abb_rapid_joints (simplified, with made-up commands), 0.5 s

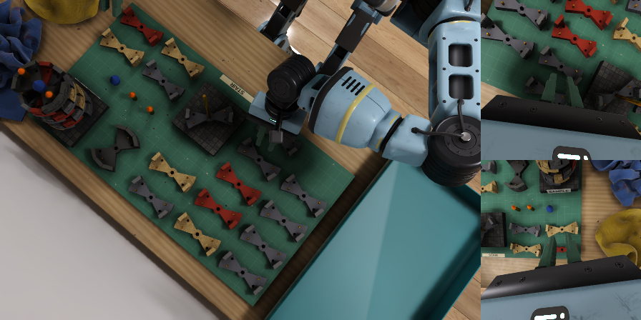R joints 137 70 -90 128 85 -81 -132, 481 -289 161, 43 9 -90, 20 -98 0, 18. L joints 138 36 -107 126 -108 82 106, 484 147 73, 42 10 -90, 25 -97 1, 18. Torso joints 345. Base. Camera 689 250 1080, -14 -12 -98, -63 77 -1
T_ROB_R: MoveAbsJ [137.3,69.5,-89.8,128.0,84.7,-81.0,-132.0], v10, fine, tool0;
T_ROB_R: g_MoveTo 18.4;
T_ROB_L: MoveAbsJ [138.0,36.0,-107.3,125.8,-108.3,81.9,106.1], v10, fine, tool0;
T_ROB_L: g_MoveTo 18.0;
Set_torso [345.2];
Set_base [0.0,0.0,0.0];

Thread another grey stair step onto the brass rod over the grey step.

T_ROB_R: MoveAbsJ [137.5,69.5,-89.7,127.9,84.9,-81.3,-132.0], v10, fine, tool0;
T_ROB_L: MoveAbsJ [138.5,51.8,-109.8,116.9,-106.5,66.7,64.1], v300, fine, tool0;
Set_torso [343.4];
Set_base [-0.2,-0.2,0.0];
